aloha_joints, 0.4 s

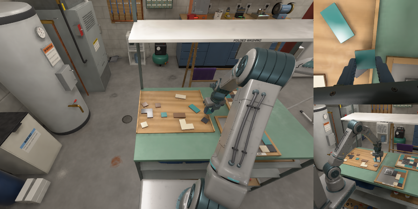R joints 25 38 6 102 -1 34 -31, 573 -172 67, 13 2 -99, 19 -98 0, 38. Torso joints 545. Base. Camera 4 151 717, 69 1 -72, 2 -100 0
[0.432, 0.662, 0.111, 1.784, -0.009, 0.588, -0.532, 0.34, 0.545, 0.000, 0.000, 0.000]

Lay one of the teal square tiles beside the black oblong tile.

[0.640, 0.630, 0.122, 1.851, 0.010, 0.568, -0.689, 0.25, 0.545, 0.000, 0.000, 0.000]
